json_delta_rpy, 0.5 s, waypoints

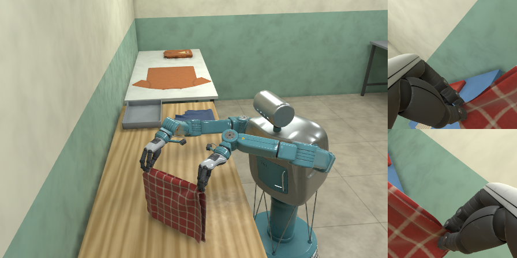R 815 -166 258, 50 15 -86, 82 24 52, 0, tips 15 38 126, 21 51 126, 4 51 125. L 740 92 274, 49 15 -86, -82 -24 -51, 0, tips 15 -38 125, 20 -52 126, 4 -50 125. Base. Camera 1362 815 1018, -56 -69 -46, -77 64 -2

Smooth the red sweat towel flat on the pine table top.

{"right": {"position": {"x": 24.1, "y": 17.9, "z": 5.5}, "rotation": {"roll": 0.7, "pitch": -3.6, "yaw": -6.9}, "thumb": {"thumb_x": 2.1, "thumb_y": 22.4, "thumb_z": -8.0}, "index": {"index_x": -1.3, "index_y": -13.0, "index_z": -5.1}, "middle": {"middle_x": 0.5, "middle_y": -5.5, "middle_z": -2.9}}, "left": {"position": {"x": 54.2, "y": 24.9, "z": 5.1}, "rotation": {"roll": 0.9, "pitch": -3.5, "yaw": -6.9}, "thumb": {"thumb_x": 2.4, "thumb_y": -19.5, "thumb_z": -7.0}, "index": {"index_x": 0.0, "index_y": 12.2, "index_z": -5.2}, "middle": {"middle_x": 0.6, "middle_y": 4.4, "middle_z": -2.8}}}
